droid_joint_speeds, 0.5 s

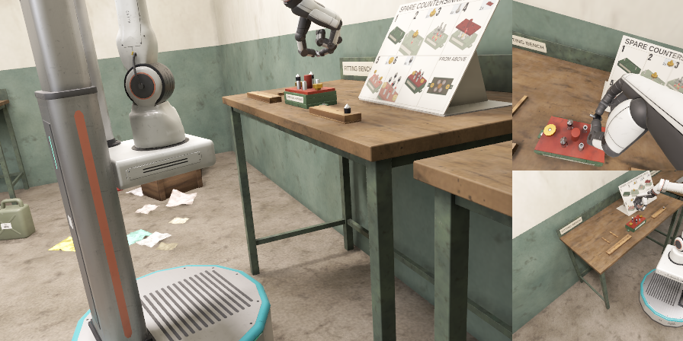R joints 41 -8 118 26 51 -44, 520 -206 1003, 14 33 -93, 90 -43 -2, 2, tips 25 49 155, 26 82 157, 9 63 91, -14 59 82, -31 59 74. Torso joints 400. Base. Camera -375 -1227 1058, 50 82 -28, 83 -55 -11

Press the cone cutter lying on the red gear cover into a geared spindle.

[0.13, 0.06, -0.05, 0.08, 0.22, 0.42, 1.00, 0.000, 0.000, 0.000, 0.000, 0.000, 0.000, 0.000, 0.000, 0.000, 0.000, 0.000, 0.000, 0.000, 0.000, 0.000, 0.000, 0.000, 0.000, 0.000]
